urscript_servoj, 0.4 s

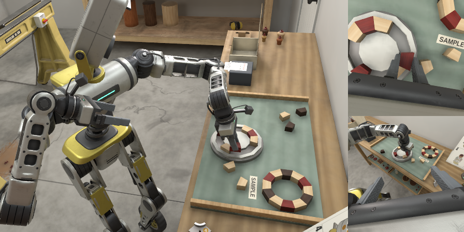R joints 70 42 -14 137 -77 89 10, 302 -85 363, 33 79 -53, 95 -26 19, 110. L joints 63 54 -60 111 -120 99 78, 469 277 78, 27 15 -95, 50 -86 0, 27. Torso joints 426. Base. Camera 945 -462 925, -57 53 -63, 72 69 -7
servoj([1.2245, 0.7378, -0.2514, 2.3846, -1.3462, 1.5472, 0.1748]) # right
rq_move(0) # right
servoj([1.0920, 0.9473, -1.0529, 1.9371, -2.0994, 1.7195, 1.3700]) # left
rq_move(193) # left
set_torso([0.426])
set_base([0.000, 0.000, 0.0000])

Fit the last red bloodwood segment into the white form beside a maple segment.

servoj([1.0480, 0.9574, -1.0733, 1.9441, -2.1431, 1.6726, 1.3807]) # left
rq_move(216) # left
set_base([0.000, 0.000, -0.0003])
